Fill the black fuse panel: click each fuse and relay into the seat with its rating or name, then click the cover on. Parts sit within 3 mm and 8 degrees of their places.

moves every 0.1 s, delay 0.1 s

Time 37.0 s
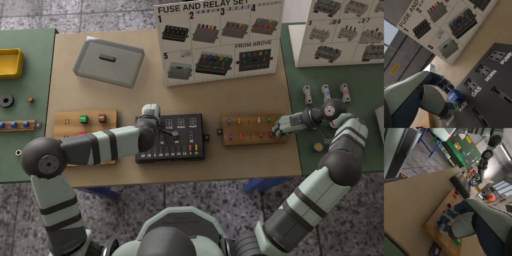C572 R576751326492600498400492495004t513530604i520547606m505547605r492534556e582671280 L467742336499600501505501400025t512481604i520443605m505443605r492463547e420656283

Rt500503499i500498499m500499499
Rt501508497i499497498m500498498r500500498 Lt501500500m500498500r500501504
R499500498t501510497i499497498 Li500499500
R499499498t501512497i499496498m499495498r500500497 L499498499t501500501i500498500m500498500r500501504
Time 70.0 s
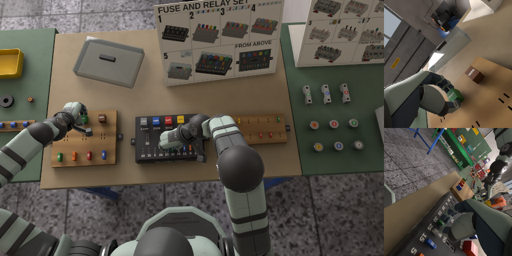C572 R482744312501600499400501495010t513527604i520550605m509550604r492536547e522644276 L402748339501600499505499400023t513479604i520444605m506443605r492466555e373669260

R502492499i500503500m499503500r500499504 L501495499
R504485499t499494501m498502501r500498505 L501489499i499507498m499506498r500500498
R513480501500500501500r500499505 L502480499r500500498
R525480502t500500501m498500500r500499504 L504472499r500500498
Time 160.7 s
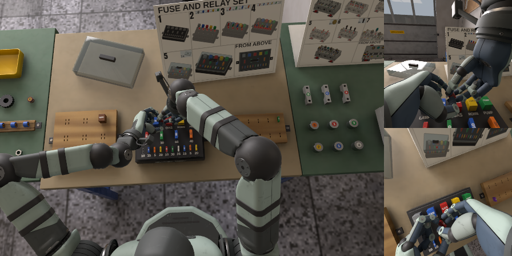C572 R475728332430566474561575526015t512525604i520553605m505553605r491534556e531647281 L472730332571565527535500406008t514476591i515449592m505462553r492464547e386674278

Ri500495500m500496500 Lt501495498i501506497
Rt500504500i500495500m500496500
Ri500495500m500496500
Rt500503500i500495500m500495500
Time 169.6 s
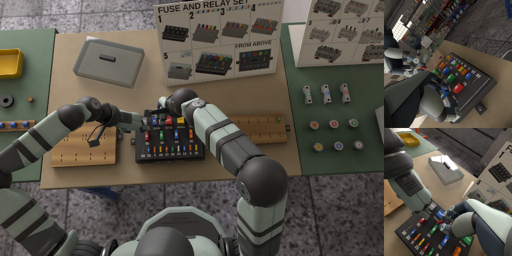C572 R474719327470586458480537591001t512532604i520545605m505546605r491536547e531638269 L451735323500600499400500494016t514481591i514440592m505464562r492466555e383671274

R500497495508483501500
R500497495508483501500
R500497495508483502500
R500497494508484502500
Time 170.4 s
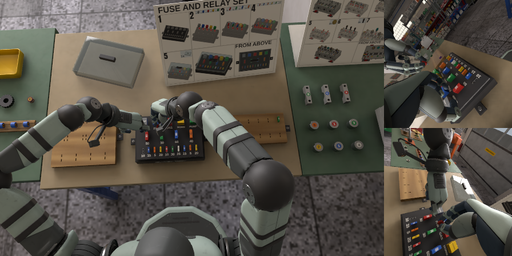C572 R473717324485594468436516576001t512532604i520545605m505546605r491536547e533637267 L451735323500600499400499494016t514481591i514440592m505464562r492466555e383671274

R500498494508483502500
R500497494507484501500
R500497494507484501500
R500498494507483502500
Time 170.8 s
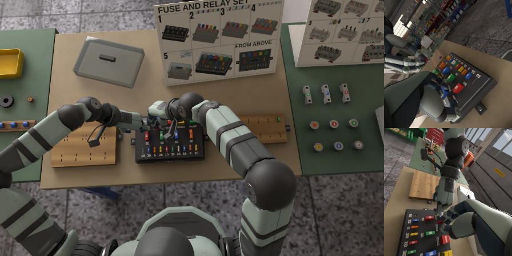C572 R473716322490596476419506559001t512532604i520545605m505546605r491536547e534637267 L452735323500600499400499494016t514481591i514440592m505464562r492466555e383671274

R500498494507483502500
R500498495507483502500
R500497495508483502500
R500497494507483502500
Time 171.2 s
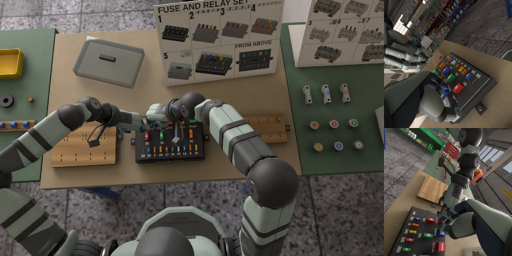C572 R473716321492598484407499537001t512532604i520545605m505546605r491536547e535637268 L451735323500600499400499494016t514481591i514440592m505464562r492466555e383671274

R500497494507483502500
R500498494507483502500
R501498494507483501500
R501498494507483501500
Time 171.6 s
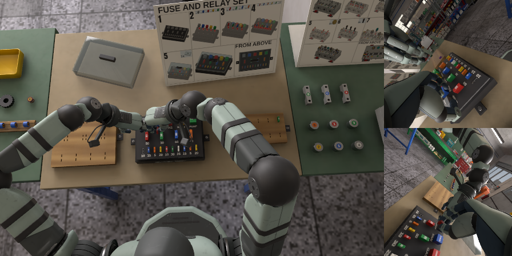C572 R472715319492599493401493513001t512532604i520545605m505546605r491536547e536638269 L451735323500600499400499494016t514481591i514440592m505464562r492466555e383671274

R500498494505487501500
R500498494503492501500
R500498495501496501500
R500498495
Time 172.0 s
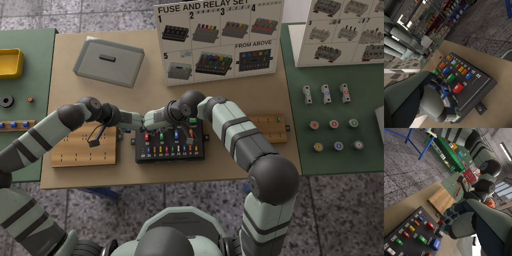C572 R472714317492600498400492496001t512532604i520545605m505546605r491536547e536638270 L451735323500600499400499494016t514481591i514440592m505464562r492466555e383671274

R500498495
R500498495
R500498496
hold
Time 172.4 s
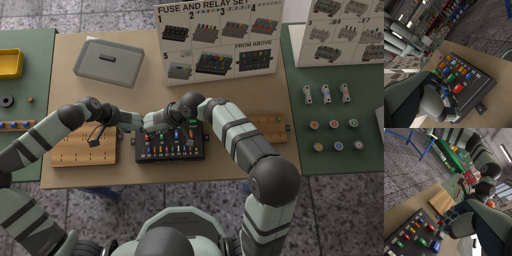C572 R472713316491600498400491495001t512532604i520545605m505546605r491536547e536638269 L451735323500600499400499494016t514481591i514440592m505464562r492466555e383671274

R501499499501500500500
hold
hold
L491497497500499500500
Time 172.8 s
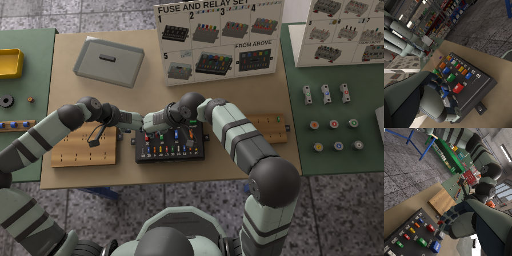C572 R472713316491600499400491495001t512532604i520545605m505546605r491536547e536637268 L451735323500600499400499494016t514481591i514440592m505464562r492466555e383671274

L480494496500497500500
L471492495500492500500
R500500498 L467491494501487500500
R497504497500501500500 L466491494500484501500
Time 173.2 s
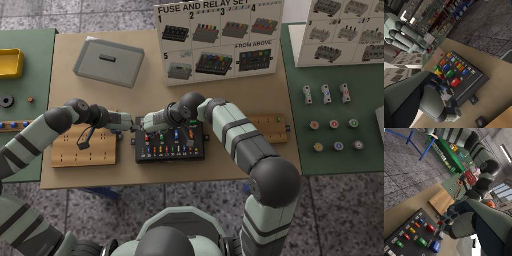C572 R472713316491600499400491495001t512532604i520545605m505546605r491536547e536637268 L442733322500600499401500486016t514481591i514440592m505464562r492466555e378671269

R493509496501502499500 L465490494500484501500
R486515494501503499500 L466491494500484500500
R480522492502505499500 L465491494500484500500
R474532490503507498500 L466491494500484501500
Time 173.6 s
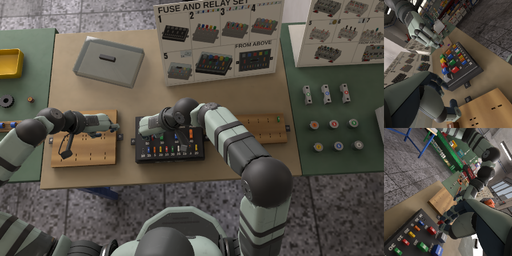C572 R467718314492600500400492499001t512532604i520545605m505546605r491536547e533637268 L427729320500600499407500463016t514481591i514440592m505464562r492466555e369673257

R472540489503508498500 L466491494500484501500e487511479
R480540491502506499500 L469491495500488501500
R490536495 L473492496500494501500
R498527498e494513516 L485494497500498501500
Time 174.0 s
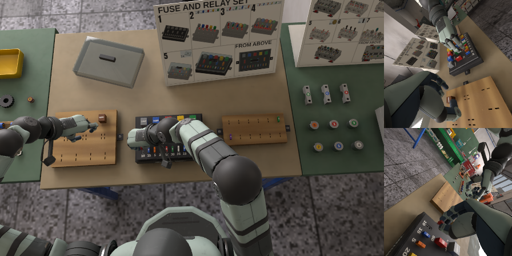C572 R457734311495600504400495508001t512532604i520545605m505546605r491536547e520641270 L413725318500600499416499446016t514481591i514440592m505464562r492466555e364677247

R501519499e503511516
R502509499e505507510 L502499499500500500500
hold
hold
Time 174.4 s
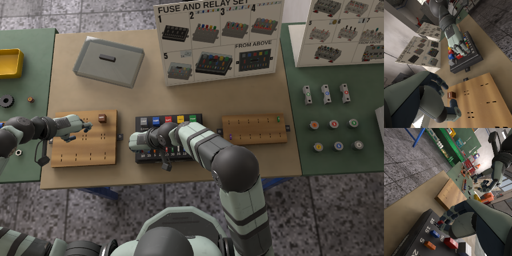C572 R457741311495600504400495508001t512532604i520545605m505546605r491536547e520645276 L411725317499600499416499445016t514481591i514440592m505464562r492466555e363677245

hold
hold
L501499499t500502503i500497505m500500504
Lt500509510i501488511m499496518
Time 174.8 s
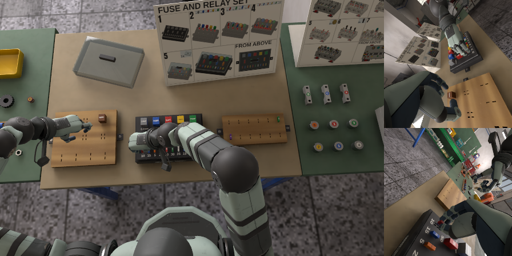C572 R457741311495600504400495508001t512532604i520545605m505546605r491536547e520645275 L410725317500600499416499445016t514481591i514440592m505464563r492466555e363678245

Lt501521513i502478513m499477536
Lt501526509i503478508m500456538
Lt500520503i503484501m501453524
Lt498510500i504492499m501466508
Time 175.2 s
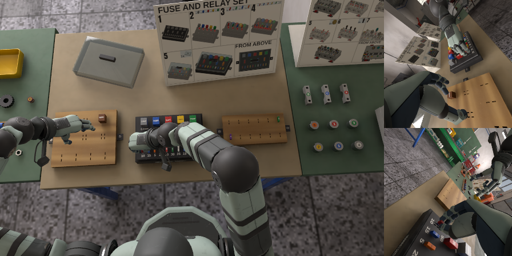C572 R457741311495600504400495508001t512532604i520545605m505546605r491536547e520645275 L410725317500600499416499445065t515503604i516416605m504435603r492466555e363678245

Lt498505499m501484500
hold
Li501500500
R501500499 Lm500499500
R501503499
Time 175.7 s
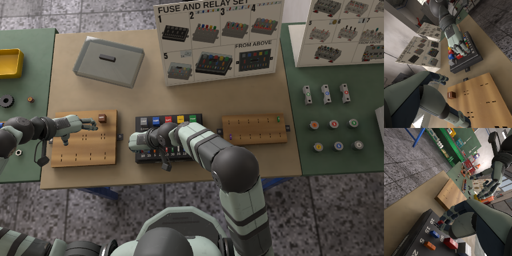C572 R457741311495600504400495508001t512532604i520545605m505546605r491536547e520645275 L410725317500600499416499445081t513511603i519411604m505411605r492466555e363678245

R500505499
R500504499
R501502499
R502502499
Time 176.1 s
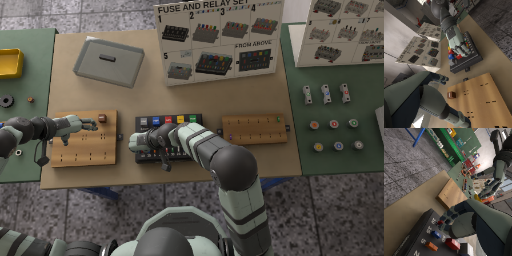C572 R456743311495600504400495508001t512532604i520545605m505546605r491536547e519646276 L410725317500600499416499445081t513511603i520411604m505411605r492466555e363678245

hold
R501502499
R501499499
R501499499
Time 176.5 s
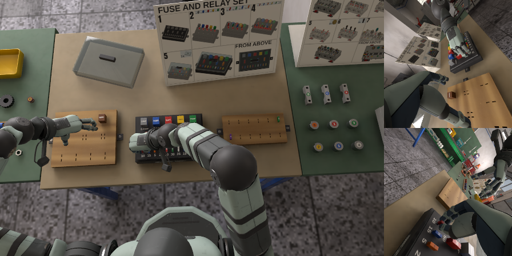C572 R457743311495600504400495508001t511532604i520545605m505546605r491536547e519646277 L410725317500600499416499445081t513511603i520411604m505411605r492466555e363678245

hold
hold
hold
hold
